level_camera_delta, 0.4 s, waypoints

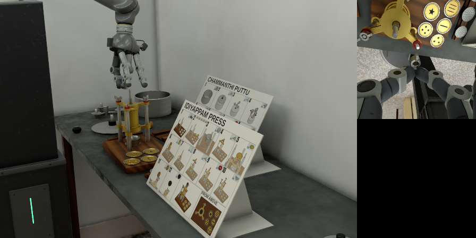R -213 372 1729, -8 96 -25, 61 -15 -78, 0, tips 0 -15 175, 30 103 173, 0 7 177, -30 95 176. Base. Camera 1437, -1 29 96, 100 3 0

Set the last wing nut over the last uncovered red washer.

R502530486499508500500t500508497i500505497m500487494r500500500
